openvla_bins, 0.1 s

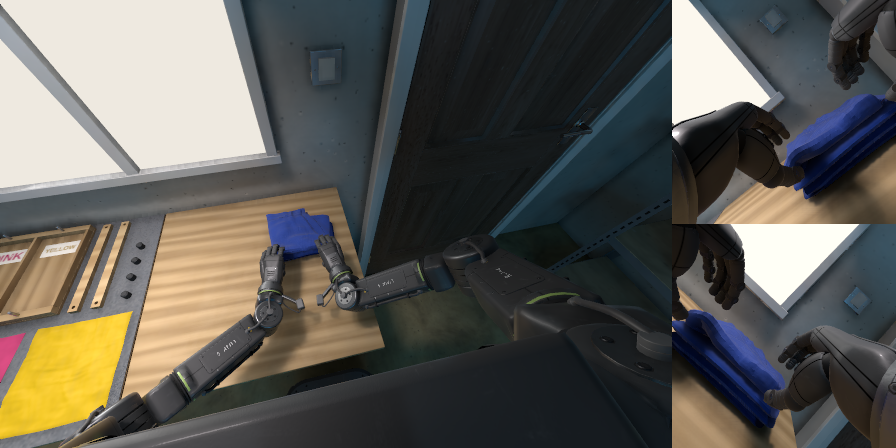R -46 81 759, -26 -11 96, -32 -93 -19, 38, tips 12 14 105, 18 65 105, 3 65 105, -11 65 102, -23 67 92. L -165 104 741, -3 -16 99, 6 98 17, 38, tips 12 -14 104, 18 -65 105, 3 -65 105, -10 -65 102, -23 -67 92. Base. Head -11 54. Camera 748, 0 -59 -81

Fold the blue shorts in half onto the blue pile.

130 131 122 128 128 128 119 128 128 128 128 128 128 128 128 128 128 128 128 128 128 128 130 131 122 128 128 128 120 128 128 128 128 128 128 128 128 128 128 128 128 128 128 128 128 128 128 128 128
